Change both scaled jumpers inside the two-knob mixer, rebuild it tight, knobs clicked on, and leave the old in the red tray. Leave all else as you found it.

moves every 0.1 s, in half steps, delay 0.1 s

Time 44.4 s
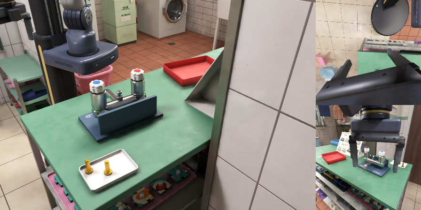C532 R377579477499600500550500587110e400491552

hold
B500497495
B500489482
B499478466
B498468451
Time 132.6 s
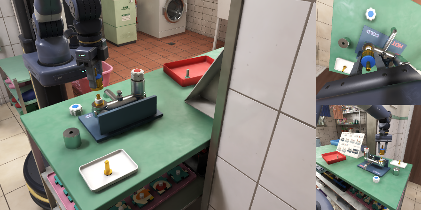C532 R454597434500600500525500597035e411506499

R498550501
R498548501
R498534501
R499520502
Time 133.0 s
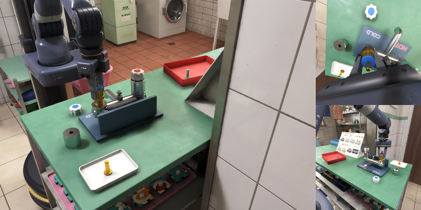C532 R454607434500600500525500597035e413509497

R499510502
R498504501
hold
hold
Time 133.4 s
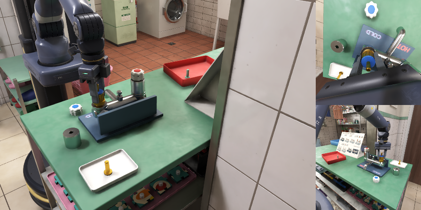C532 R454610434500600500524500597035e413510496

R496500501500546500500
R496500501500592500500
R496500501500610500500
R496500501502610499500
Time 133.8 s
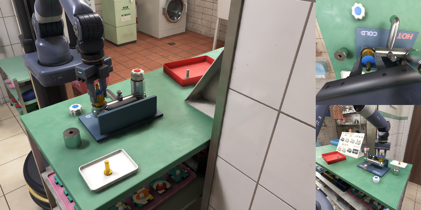C532 R454610434500600500563500578035e413510496

R496500501502612499500
R496500501502612499500
R496500501502610499500
R496500501502612499500
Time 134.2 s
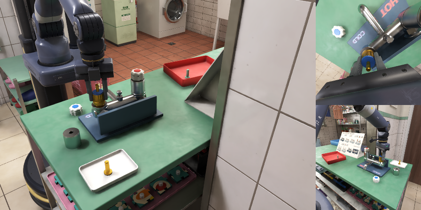C532 R454610434500600499600500507035e413510496

R496500501502610499500
R496500501502610499500
R496500501502610499500
R496500501502610499500
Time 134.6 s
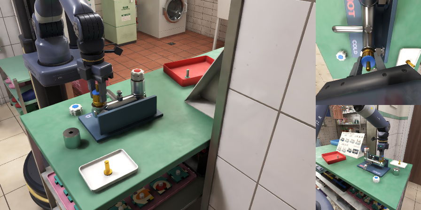C532 R454610434500600499566499425035e413510496

R498500501502612499500
R498500501502612499500
R498500501502612499500
R498500501502608499500
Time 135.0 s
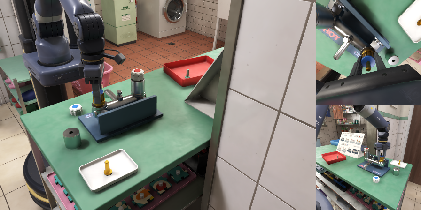C532 R454610434500600499499499400035e413510496

R498500501501610498500
R498500501501602498500
R498500501502566499500
hold
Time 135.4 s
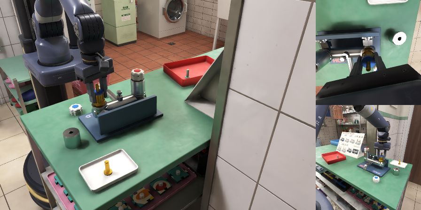C532 R454610434500600499431499428035e413510496

R498500501501504498500
hold
hold
R498500501501500498511
hold
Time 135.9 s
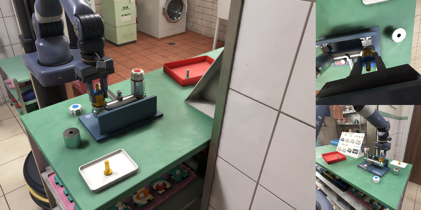C532 R454610434500600499427499431035e413510496

hold
hold
R498498501500492500500
R498498501500456500500
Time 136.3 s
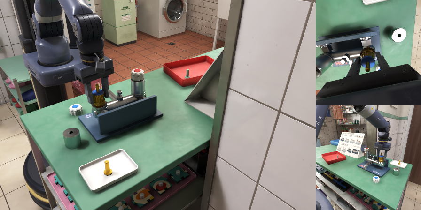C532 R454611434500600500428500431046e413510496

R499496502500416500500
R499496502500398500500
R498496501499396498500
R498498501499394498500
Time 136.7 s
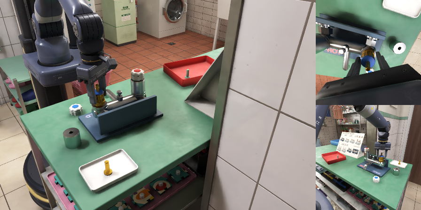C532 R454610434500600500471500404046e413510496

R498498501498396499500
R499500502498394501500
R499500502500394500500
R498500501500394500500
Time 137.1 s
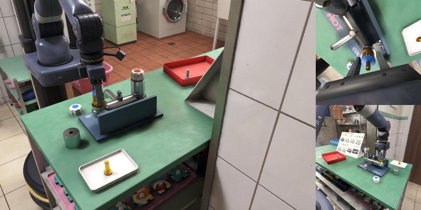C532 R454610434500600500547500412046e413510496

R498498501499394498500
R498498501499392498500
R498498501500394500500
R498498501498394501500
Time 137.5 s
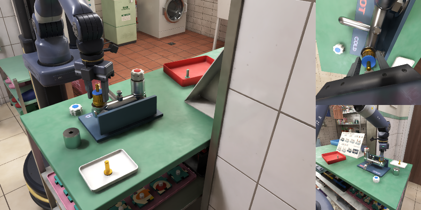C532 R454610434500600500596500472046e413510496

R501498502498394499500
R499498502499394498500
R498500501500394500500
R498500501500396500500
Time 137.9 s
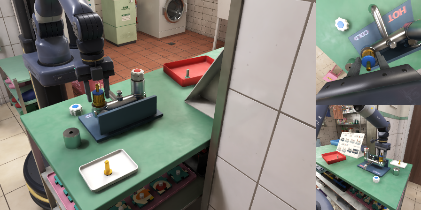C532 R454610434501600500587500549046e413510496

R498498501500396500500
R498498501498394501500
R498498501498394499500
R499498502499394498500
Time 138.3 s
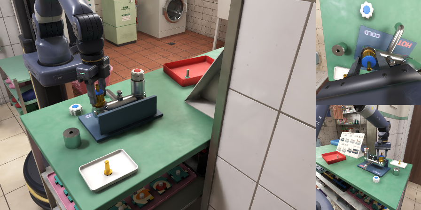C532 R454610434500600500527500596046e413510496

R498498501500394500500
R498500501498394501500
R499498502498394499500
R499498502499394498500
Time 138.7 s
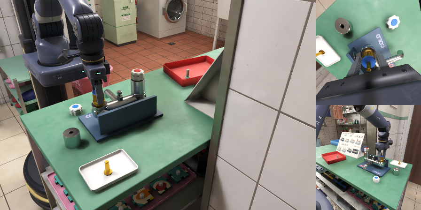C532 R454610434500600500450500586046e413510496

R498498501500394500500
R498500501500394500500
R498498501498394499500
R498498501498396499500
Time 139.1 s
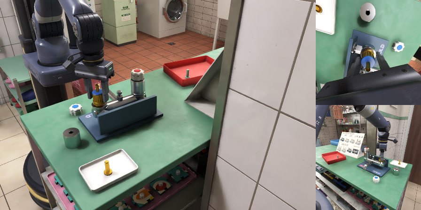C532 R454610434500600500401500515046e413510496

R498498501500402500500
R501500502500438500500
R500498500500478500500
R498498501
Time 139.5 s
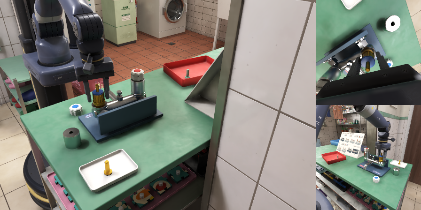C532 R454610434500600500408500461046e413510496

hold
hold
hold
R499498502500500500460
R499498502500500500460
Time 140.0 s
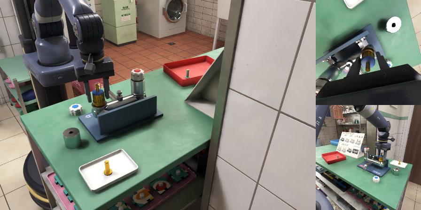C532 R454610434500600500409500460046e413510495

R498498501499500498460
hold
R496498501500524500500
R496498501500566500500
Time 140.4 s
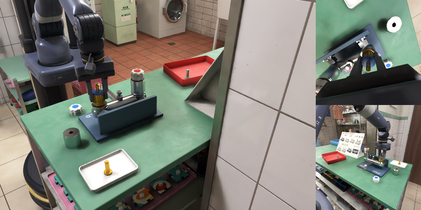C532 R454610434500600500409500459035e413510496

R496498501500596500500
R496498501500604500500
R496498501500606500500
R496498501500606500500
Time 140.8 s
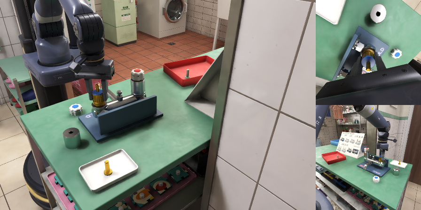C532 R454610434500600500402500519035e413510496

R496498501502606499500
R496498501502606499500
R496498501502608499500
R496498501502608499500
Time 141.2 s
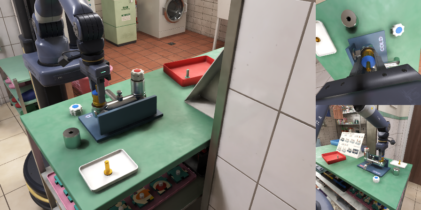C532 R454610434500600500453501588035e413510496

R496498501502606501500
R496498501502606501500
R496498501502606499500
R496498501502606499500
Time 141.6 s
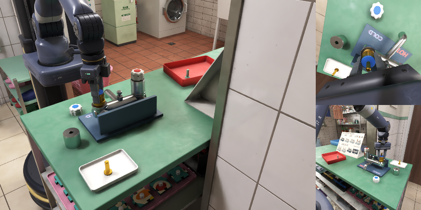C532 R454610434500600499521501598035e413510496

R496498501502608499500
R496498501502606499500
R496498501502608499500
R496498501504606499500
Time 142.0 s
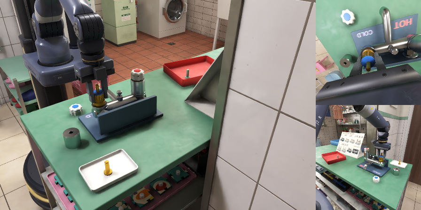C532 R454610434500600499584501554035e413510496

R496498501504608499500
R496498501502608499500
R496498501502608499500
R496498501502606499500
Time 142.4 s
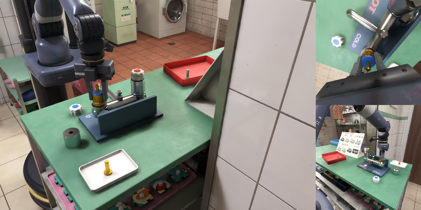C532 R454610434500600500595500469035e413510496

R496498501500606500500
R496498501500606500500
R496498501502606499500
R496498501502608499500
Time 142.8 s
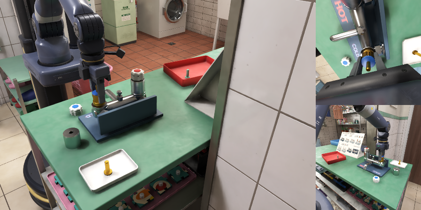C532 R454611434500600500554500416035e413510496

R496498501502606499500
R496498501502606499500
R496498501502608499500
R496498501502606499500
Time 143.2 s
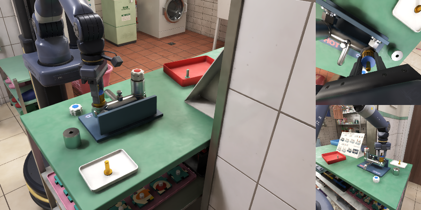C532 R454611434500600500477500403035e413510496

R496498501502582499500
R496498501502542499500
hold
hold
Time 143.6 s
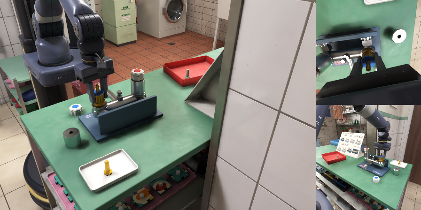C532 R454611434500600499428499431035e413510496

R496498501502500499511
hold
hold
hold
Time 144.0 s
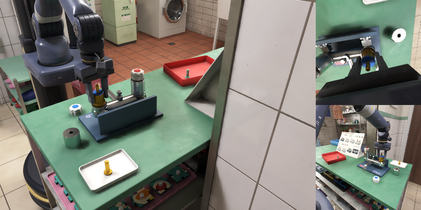C532 R454611434500600500428500431045e413510496

R501498502500492500500
R500498500500456500500
R498498501499418498500
R498500501499398498500
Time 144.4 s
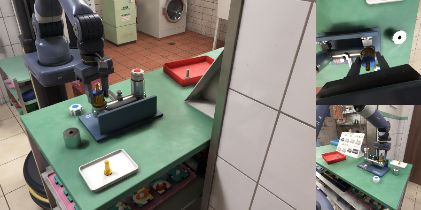C532 R454610434500600500445500417046e413510495

R499498502500394500500
R499498502498394501500
R498498501498394499500
R498498501499396498500
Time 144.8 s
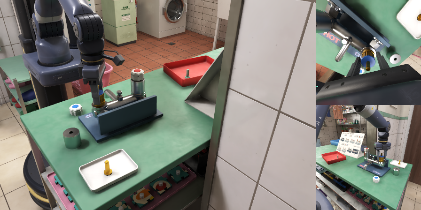C532 R454611434500600500511500401046e413510496

R498500501500394500500
R498500501500394500500
R499498502500394500500
R498498501499394498500
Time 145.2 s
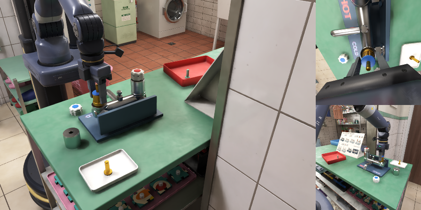C532 R454611434500600500578500437046e413510495

R498498501499396498500
R498498501498396501500
R499498502498396501500
R499498502500396500500
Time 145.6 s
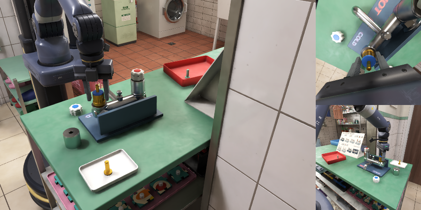C532 R454611434500600500599500512046e413510496

R498500501500394500500
R498500501499394498500
R498498501499394498500
R498498501500394500500
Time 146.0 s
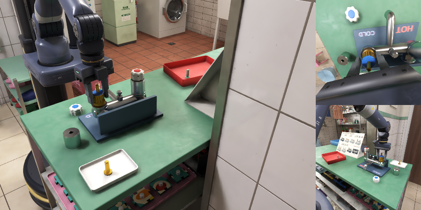C532 R454611434500600500562500579046e413510495

R498498501498394501500
R499498502498396499500
R499498502499394498500
R498500501500394500500
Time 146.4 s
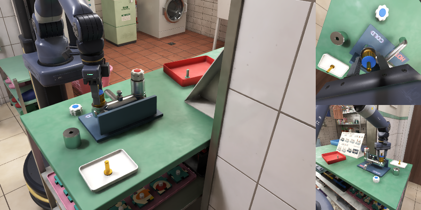C532 R454610434500600500487500599046e413510496

R498500501498394501500
R498498501498396499500
R498498501499396498500
R498498501500394500500
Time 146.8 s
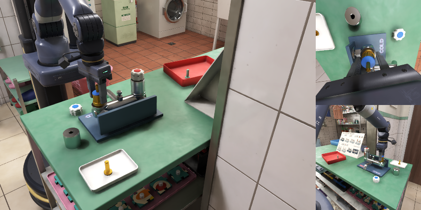C532 R454611434500600500421500561046e413510496

R501498502498394501500
R501498502498394499500
R498498501499404498500
R496498501500440500500
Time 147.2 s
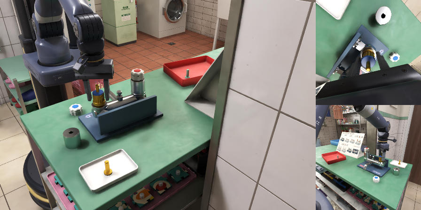C532 R454611434500600500401500486046e413510496

R498500501500478500500
R499500502500496500500
R498498501
R498498501500500500460
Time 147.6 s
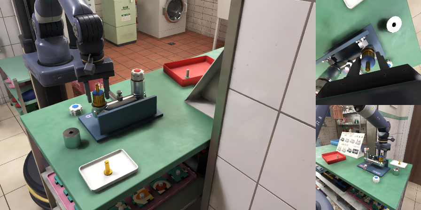C532 R454611434500600500408500460046e413510495

R498498501500500500460
R498498501500500500460
R498498501500500500463
R498498501500508500500
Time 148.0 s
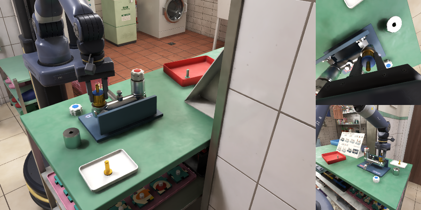C532 R454611434500600500409500460035e413510495

R498498501500544500500
R498498501500584500500
R496498501500602500500
R496498501500604500500
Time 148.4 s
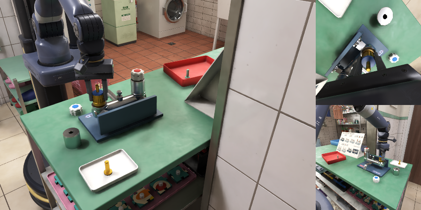C532 R454611434500600500400500501035e413510495

R496498501500604500500
R496498501502606499500
R496498501502606499500
R496498501502606499500
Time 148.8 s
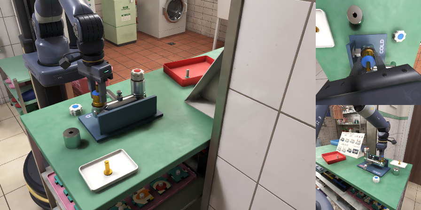C532 R454611434500600500430500572035e413510496

R496498501502606499500
R496498501502606501500
R496498501502606501500
R496498501502606499500
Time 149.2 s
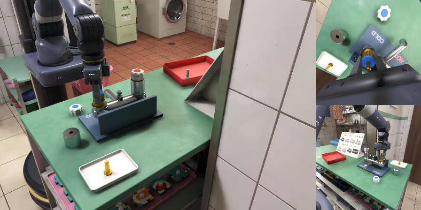C532 R454611434500600499502501600035e413510496

R496498501502606499500
R496498501502604499500
R496498501502606499500
R496498501504606499500
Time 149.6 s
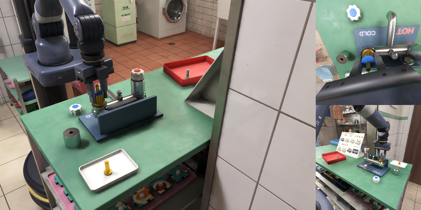C532 R454611434500600499572501569035e413510496

R496498501504604499500
R496498501502604499500
R496498501502606499500
R496498501502606499500
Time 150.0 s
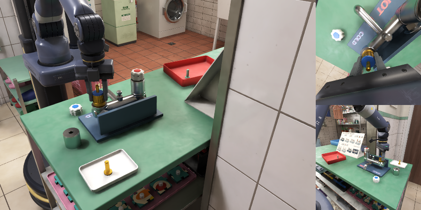C532 R454611434500600499600500498035e414510496

R496498501501606498500
R496498501501606498500
R496498501501606498500
R498498501501606498500
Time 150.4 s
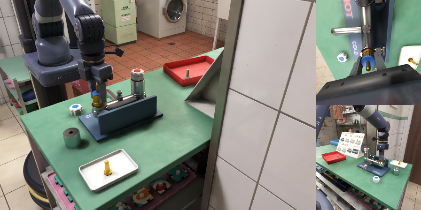C532 R454611434499600499569500427035e414510496

R498498501501606498500
R498498501501606498500
R496498501502606499500
R496498501502606499500
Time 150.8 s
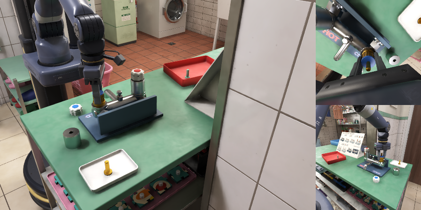C532 R454611434500600500496500400035e414510496

R496498501502606499500
R496498501502598499500
R498498501502562499500
R498498501501522498500
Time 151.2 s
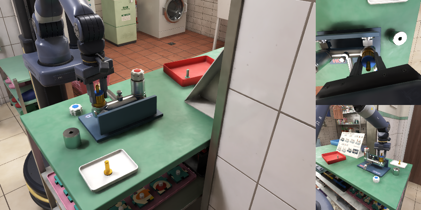C532 R454611434500600500430499428035e414510496

hold
hold
R496498501501500498511
hold
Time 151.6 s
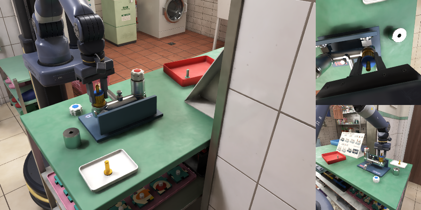C532 R454611434500600500427499431035e414510495

hold
hold
R501498502500492500500
R500498500500456500500
